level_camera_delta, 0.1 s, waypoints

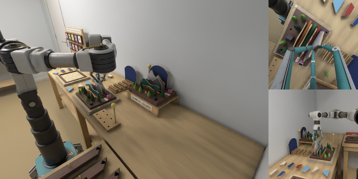R -272 429 919, -8 99 9, 74 0 67, 11, tips 0 -7 199, 12 7 200, -12 7 199. Base. Camera 554, -1 48 88, 100 2 0

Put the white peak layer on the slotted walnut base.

R500504498497500497490t500509497i496493498m503493498 B500500500
